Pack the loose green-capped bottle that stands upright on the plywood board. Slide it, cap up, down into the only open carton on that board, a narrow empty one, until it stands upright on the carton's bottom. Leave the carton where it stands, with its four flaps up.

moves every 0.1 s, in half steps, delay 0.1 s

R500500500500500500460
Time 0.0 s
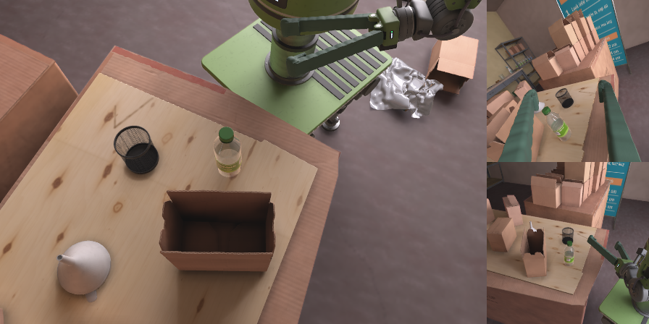C566 R519660392402520493500533594140e590548412

R497500497500498497460
R492502491503496495460
R485504479507494486500
R479508466512490477500
R472508461514486473460
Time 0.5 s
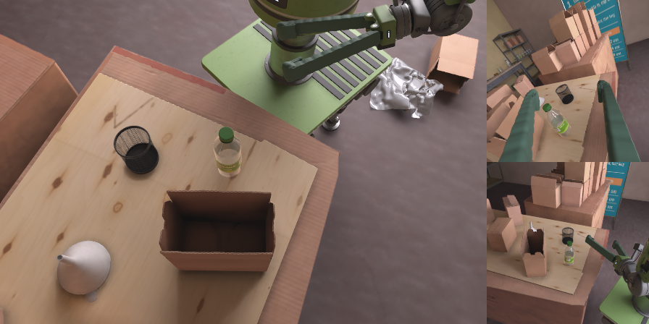C566 R516661387405530490499528596128e583541413

R471508459514486470460
R472510458514486470460
R472510458514484470460
R472510458515484471463
R472510458515484471500
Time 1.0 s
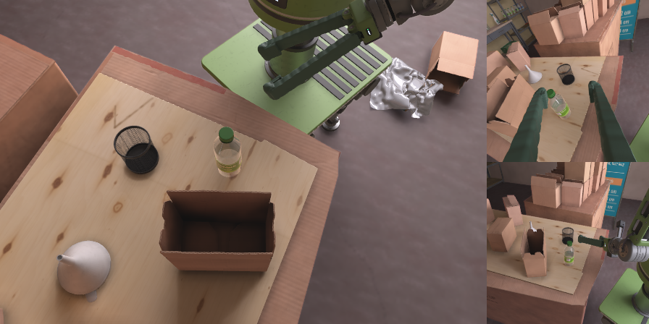C566 R508664375420557484492516598090e563525419

R472512458514484470500
R471512459512484471500
R471512459512484471500
R473512460514486470500
R472514461514486470500
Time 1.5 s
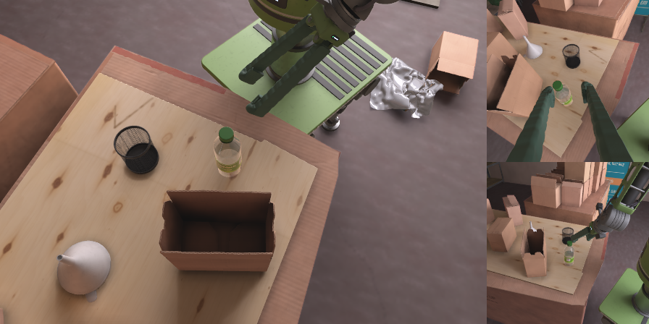C566 R500667364442580484481506598064e543517425

R472516461514484470500
R474520464514484473500
R476524468512486474500
R479524476510488478500
R487518488505490485500
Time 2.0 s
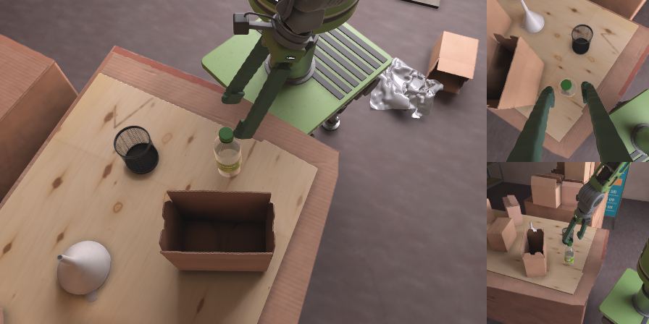C566 R493673355466593489470500595064e529519422

R496510495503494492500
hold
R500502500
hold
hold
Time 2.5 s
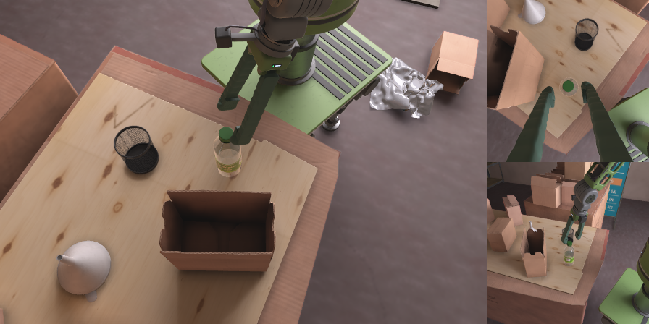C566 R492674354470595490467500594064e527520421

R499504498
R496514498
R487530498
R483544496500500500487
R483546496
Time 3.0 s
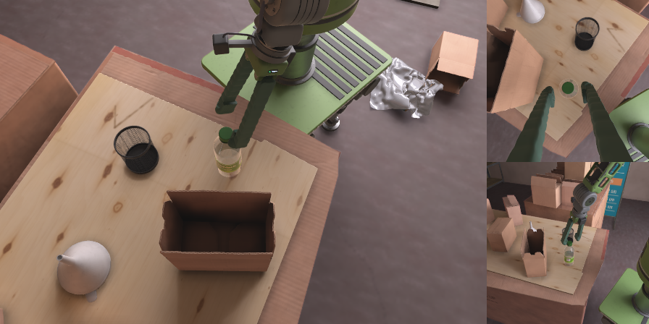C566 R490681354470595490467499595064e525524417

R486540493498500501476
R490530495
R493522498
R496512498
hold
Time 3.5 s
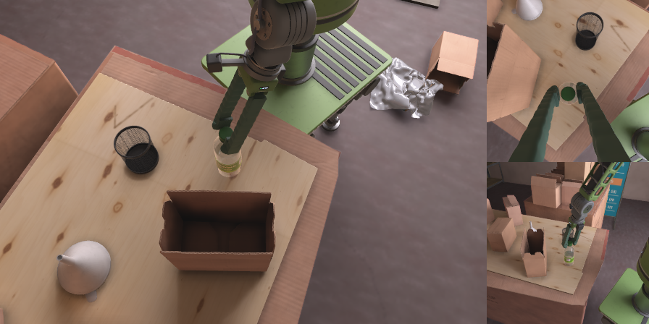C566 R487688353470595490467500595040e523529412

R500500500
R500500500499500498485
hold
hold
hold
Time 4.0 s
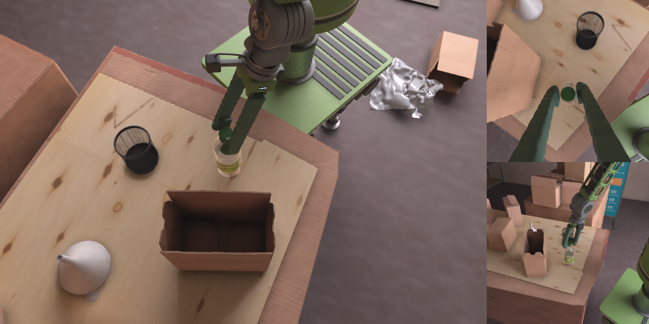C566 R487688353470595489467500595039e523529412

hold
hold
hold
hold
hold
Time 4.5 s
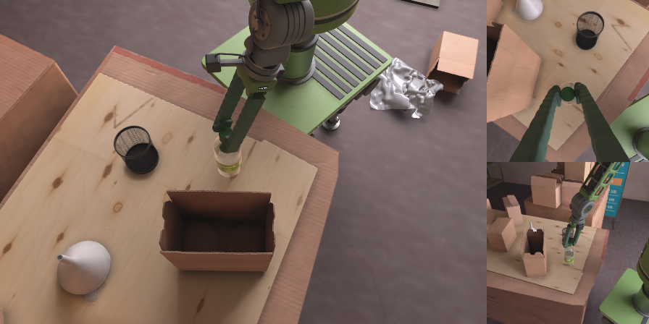C566 R487688352470595489467500595031e523529412

hold
R500490500
R500476500500498500500
R500454500501496502500
R500434500501494502500
R500416497502486499500
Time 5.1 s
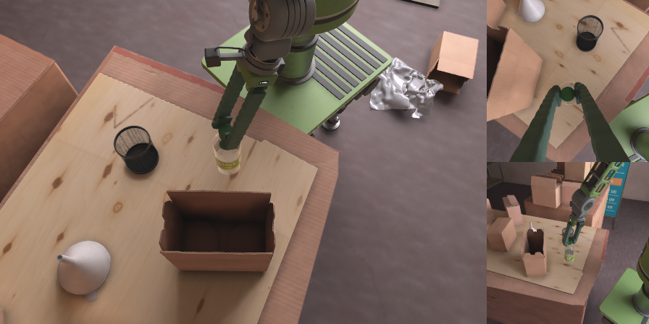C566 R487681352470595489465500594031e524523418

R500404494502480499500
R499400490500478500500
R500400484500476500500
R499402477502476499500
R498404470502476499500
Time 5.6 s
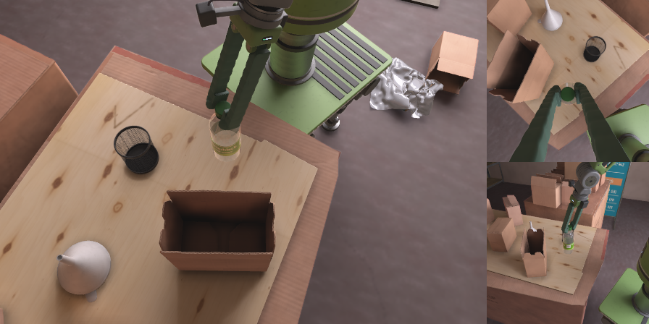C566 R487654349473595483447500585031e526511436

R498408460501476502500
R497414450501476502500
R498424436500476500500
R495436423497476500500
R494450413498474501500
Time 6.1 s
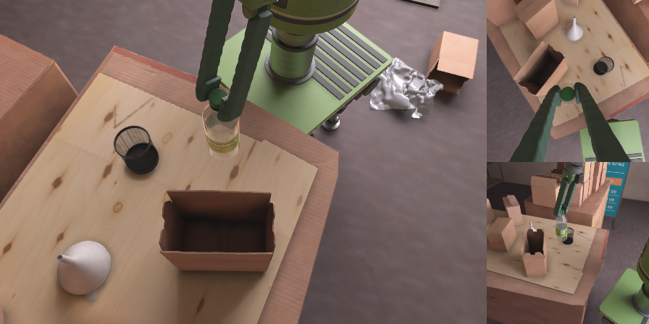C566 R486630336478595478429500570031e526511437

R496462406498474501500
R497478400497476500500
R495488402497476500500
R495496407497478500500
R495502417496480501500
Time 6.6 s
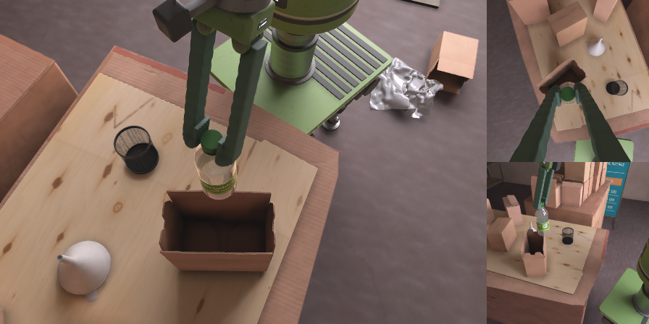C566 R485622309484595474414499552031e521523420

R498506442496486501500
R498506467497492500500
R498502486
R499500496
R500500500498500501500
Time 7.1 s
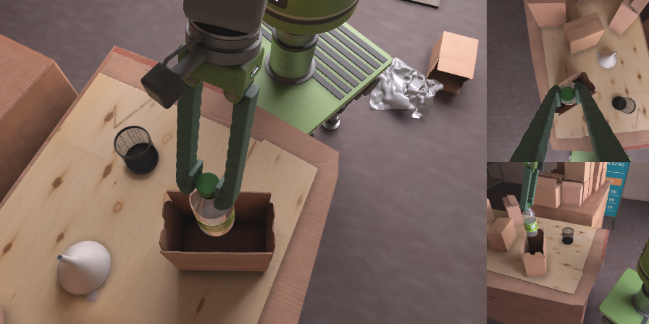C566 R484623298486595472410500543031e520528413

hold
hold
R500514500
R498530501
R498556501
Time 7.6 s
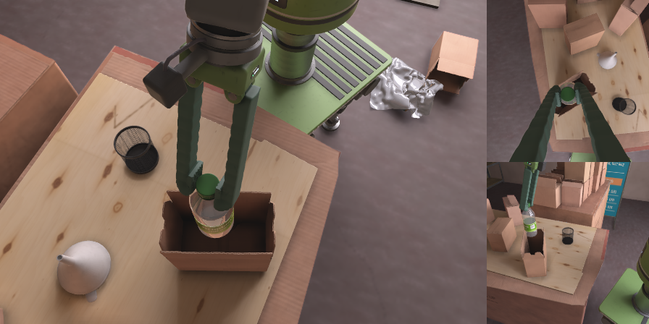C566 R485626298486595471410500543031e520529413

R498580501
R499598498
R499604498
R500606500
R501608502
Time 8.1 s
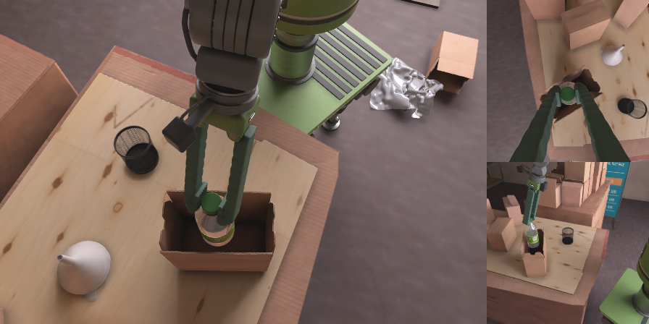C566 R484650298486595472410500544031e518536407

R500608500
R500604500
R500594500
R500582500
R500558500
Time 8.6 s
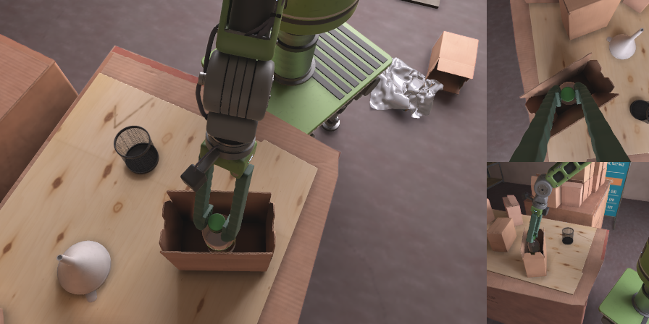C566 R484679298486595472410500544031e516547398

R500536500
R501522502
R500516500
R500508500
hold
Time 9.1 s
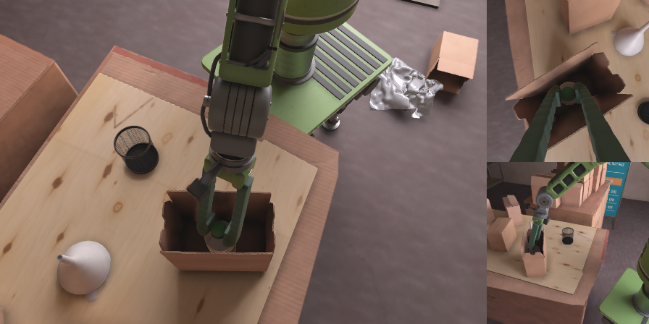C566 R484687298486595471410500543031e515551397

hold
R500504500
R500500500500500500500
hold
hold
hold
R500500500500500500514
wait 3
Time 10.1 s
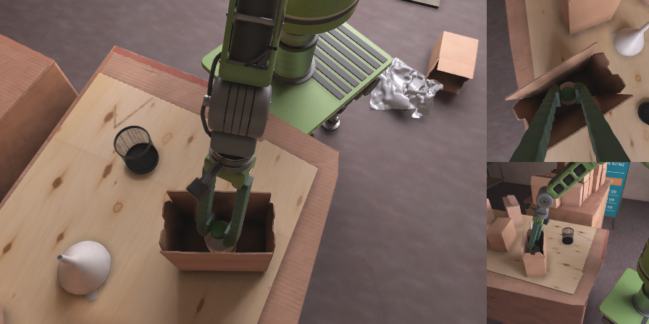C566 R484687298486595471410500543031e515550397

hold
hold
hold
hold
hold
R500492500
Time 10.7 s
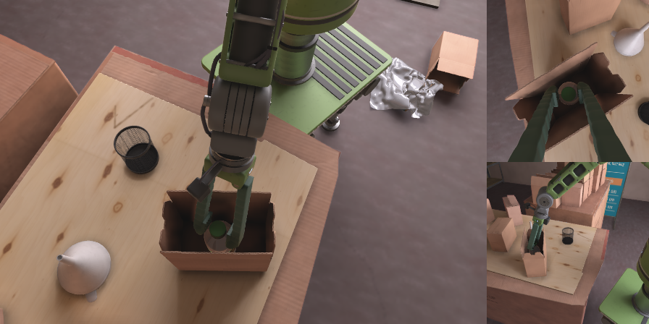C566 R484687298486595471410500543045e515550397

R500482500
R501464502502500499500
R503448503
R504428507
R506410513500500500535
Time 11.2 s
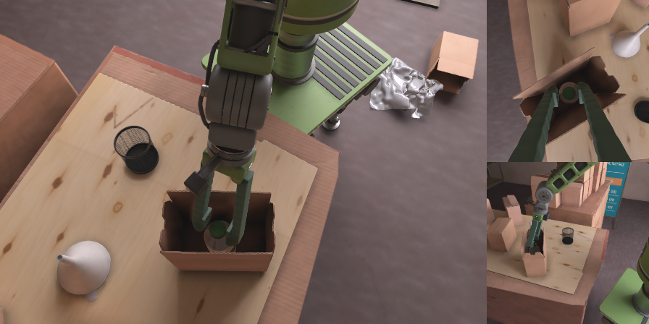C566 R485677299486595471410500543045e516544401

R507408518
R509416516
R508440512
R505464509
R502482506
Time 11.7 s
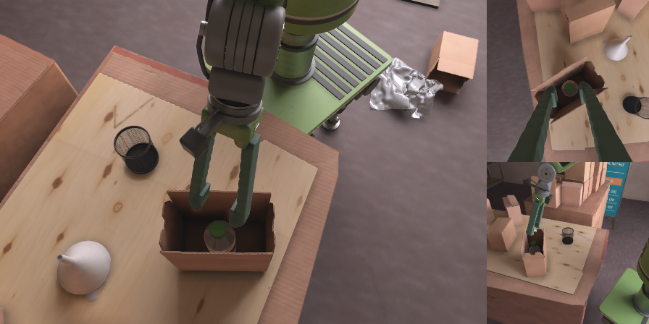C566 R487656303486595471410500543061e519532410

hold
hold
hold
hold
hold
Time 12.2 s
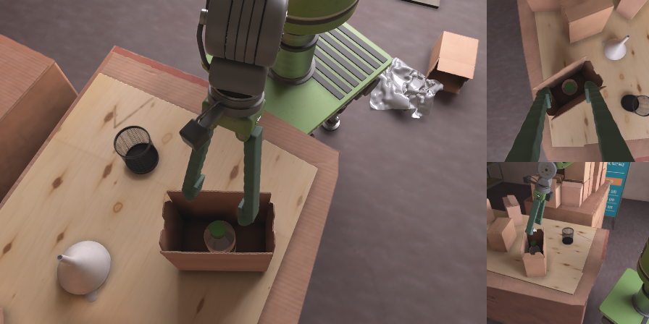C566 R487654303486595471410500543080e519532410

hold
hold
hold
hold
hold
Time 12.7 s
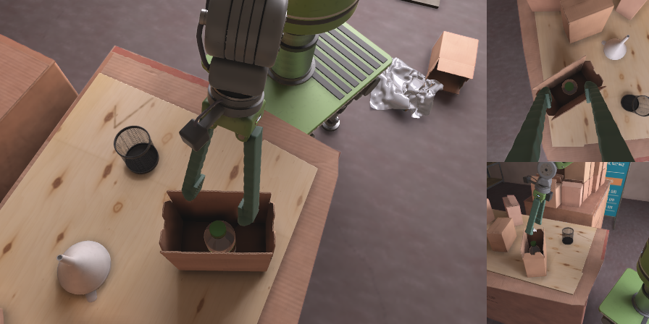C566 R487654303486595471410500544080e519532410

done
